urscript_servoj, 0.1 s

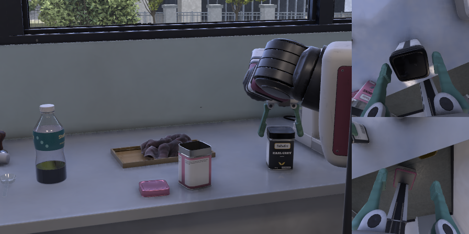R joints 84 -1 37 -164 115 -154, 543 23 1065, 0 0 -100, 0 -100 0, 100. L joints 64 28 36 -158 102 11, 592 269 954, 0 0 -100, 28 -96 0, 96. Torso joints 771. Camera -971 97 1392, 93 29 -25, 29 -96 -1
servoj([1.4705, -0.0223, 0.6467, -2.8606, 2.0112, -2.6872]) # right
rq_move(0) # right
servoj([1.1116, 0.4930, 0.6241, -2.7510, 1.7805, 0.1856]) # left
rq_move(11) # left
set_torso([0.771])

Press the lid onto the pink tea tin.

servoj([1.1117, 0.4929, 0.6231, -2.7511, 1.7803, 0.1856]) # left
rq_move(1) # left
